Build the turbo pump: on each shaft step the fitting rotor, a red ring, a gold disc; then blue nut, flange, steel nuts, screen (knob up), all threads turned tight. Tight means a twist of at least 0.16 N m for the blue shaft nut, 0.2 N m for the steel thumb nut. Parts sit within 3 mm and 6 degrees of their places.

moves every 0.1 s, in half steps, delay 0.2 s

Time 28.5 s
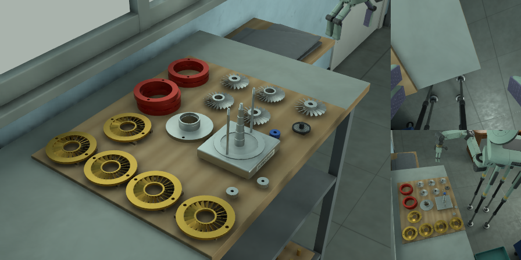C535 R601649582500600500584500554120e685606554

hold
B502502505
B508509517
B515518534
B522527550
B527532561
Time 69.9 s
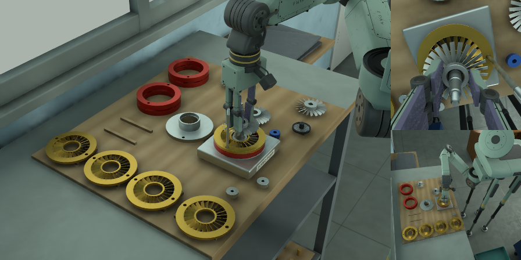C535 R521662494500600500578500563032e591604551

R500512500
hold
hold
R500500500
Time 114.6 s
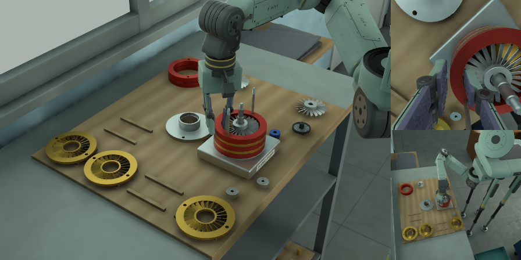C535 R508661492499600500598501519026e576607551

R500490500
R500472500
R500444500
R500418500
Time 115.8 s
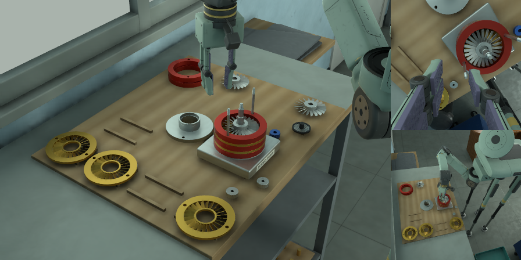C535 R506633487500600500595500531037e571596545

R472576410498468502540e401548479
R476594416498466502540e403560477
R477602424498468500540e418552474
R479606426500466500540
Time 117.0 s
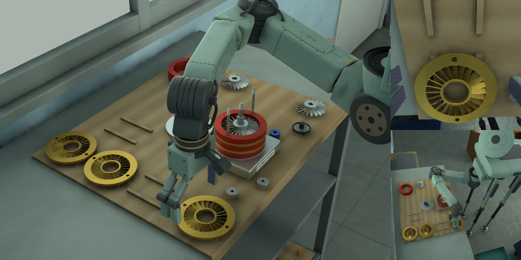C535 R493677445500600500563500578120e527615529

hold
R500500500500500500500
hold
hold
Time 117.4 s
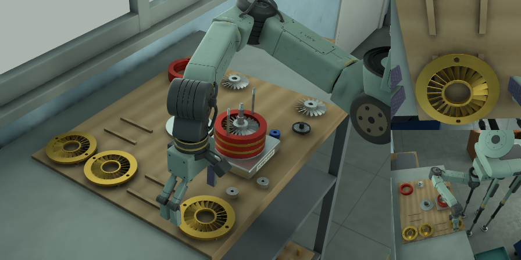C535 R493677445500600500562500579120e527615529

hold
R500512500
R502526502
R502532500
R502528498
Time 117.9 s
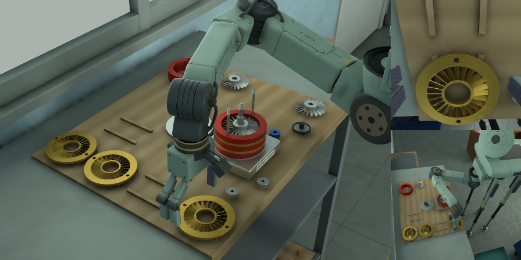C535 R493678445500600500562500578120e527615529

R506520494
R510510495
R510504495
R510502495
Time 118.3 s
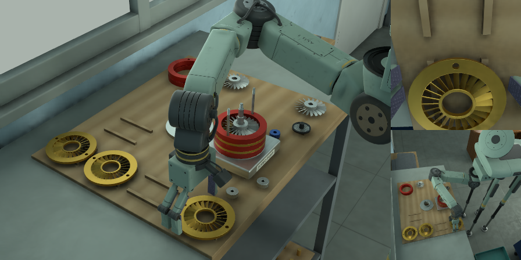C535 R494684445500600500562500578120e527618529

hold
hold
hold
R500500500500500500485
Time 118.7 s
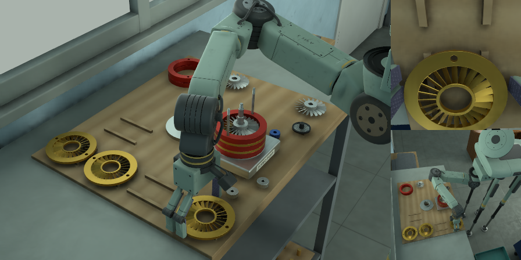C535 R496684444500600500562500578120e526618529

hold
hold
hold
R500500500
hold
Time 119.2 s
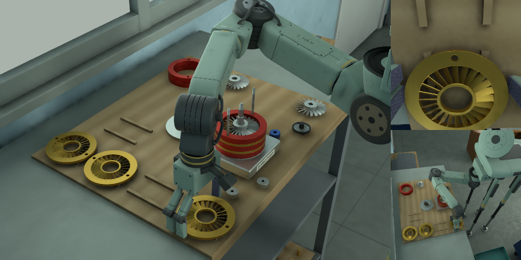C535 R496684444500600500562500578118e526618529

hold
hold
hold
hold
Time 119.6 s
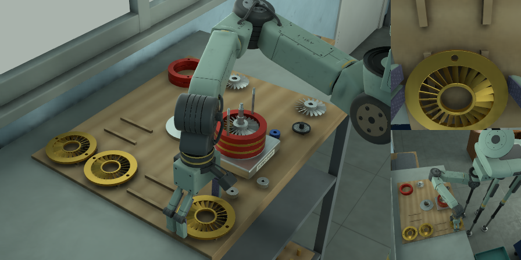C535 R496684444500600500562500578117e526618529

R502486502
R504468504500506500500
R507448517500520500500
R514438529500536500500
R519432541500546500500
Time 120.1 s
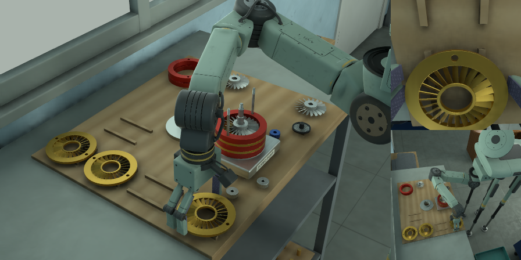C535 R496681444500600500563500577117e527616529

R525432548500548498500
R527432550500548498500
R525434550500550498500
R525434552500550498500
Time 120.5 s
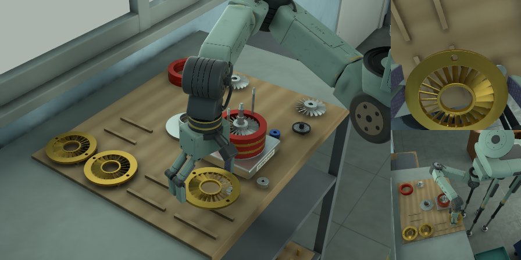C535 R500668452499600500583501556117e537608534

R525434552500548498500e558484528
R527432552500550500500e552500528
R526438554500550500500e557494524
R532450566500554498500
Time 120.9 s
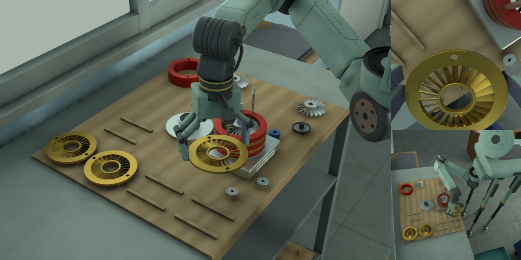C535 R505654462500600500597500523117e550602540

R539466581500558498500
R544484591500560498500
R546496595502560500500
R544506591502558498500
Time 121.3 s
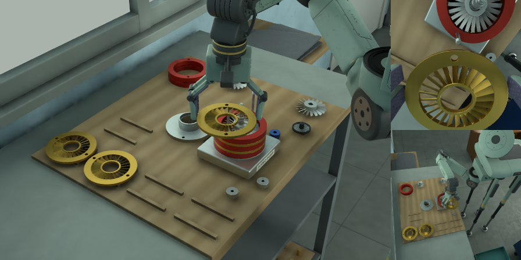C535 R512644476500600499599500484117e566600546

R539512579500550498500
R530514558500538498500
R520512537500524500500
R509506519502512500500
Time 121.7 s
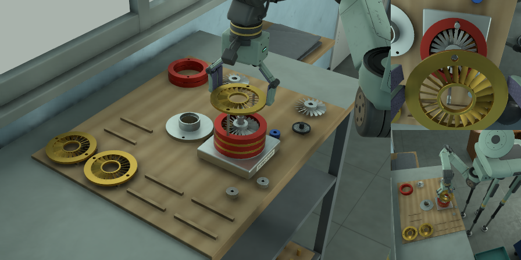C535 R521644494500600499584500446117e589602551

hold
hold
hold
hold
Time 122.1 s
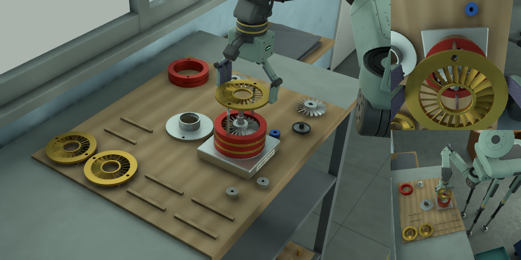C535 R524646499500600500578500437117e595604551

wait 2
R500500500
R500502500
R500504500
R500508500
R500510500
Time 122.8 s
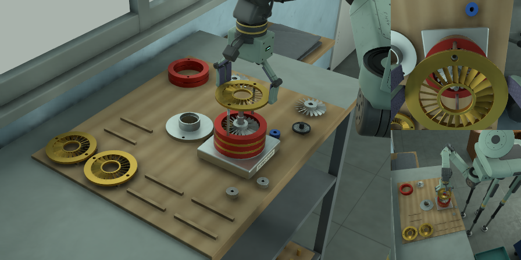C535 R524646499500600500578500437117e595604551

R500510500
R500510500
R500512500
R500512500
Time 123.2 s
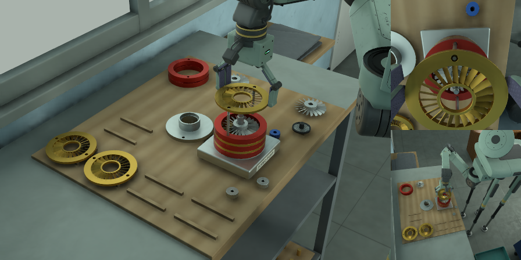C535 R524648499500600500578500437117e595604551

R500510500
R500510500
R500510500
R500508500
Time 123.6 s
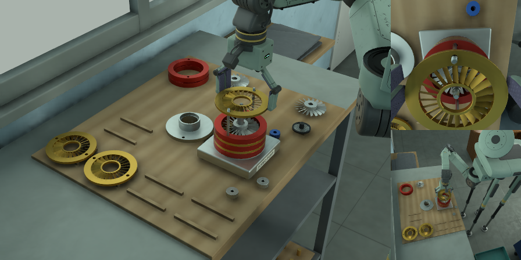C535 R524650499500600500578500437117e595605552

R500498500
hold
hold
hold
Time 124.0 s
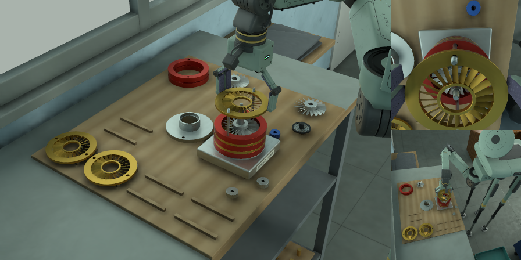C535 R523651499500600500578500437117e595606552

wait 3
R500500498
hold
hold
R500502500
R500504500
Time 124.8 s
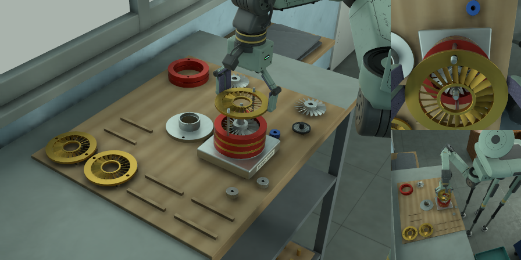C535 R524651499500600500578500437117e595606552

R500506500
hold
hold
hold
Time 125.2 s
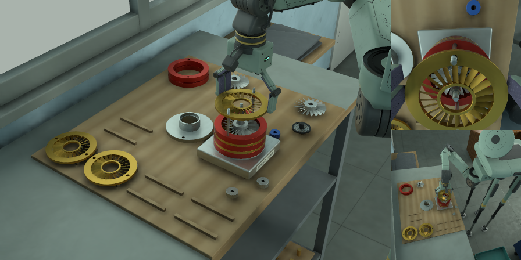C535 R523652499500600500578500437117e595606552

R500510500
R500522500
R500536502
R500544502
R500544500
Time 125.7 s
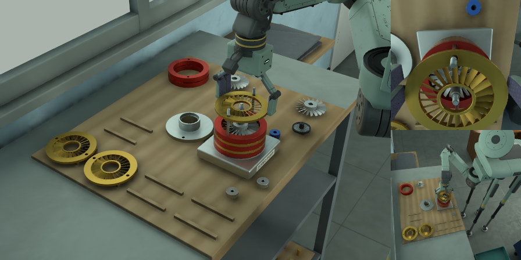C535 R524654499500600500578500437117e595607552

R500536500
R500522500
R502514500
R500506500
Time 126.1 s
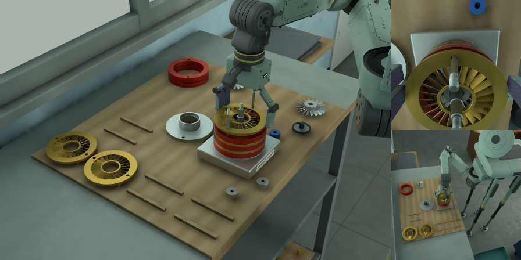C535 R523663499500600500578500437117e595611553

hold
hold
R500502500500500500510
hold
R502500502
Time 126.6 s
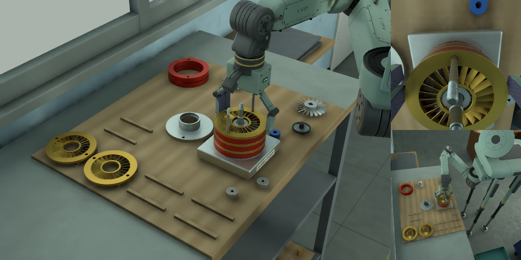C535 R524664499500600500578500437117e595611554

R506496506
R506484506
R504468504
R500444502
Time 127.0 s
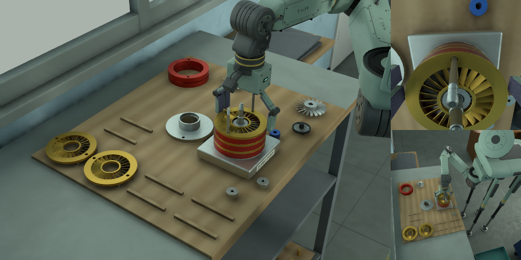C535 R524664499500600500578500437120e596612554

R500420502
R500404506500500500460
R499398510500498500460
R501410522500498498460
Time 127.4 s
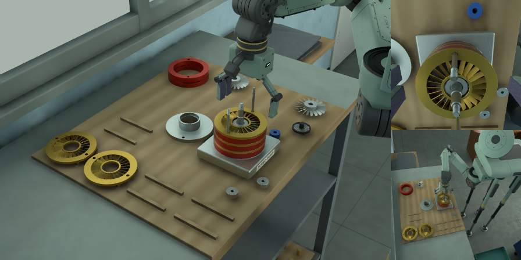C535 R524653500499600500578500437120e597607552

R500442536
R498480558
R497516578500500500460e538518503
R496542594500498500460e550516499
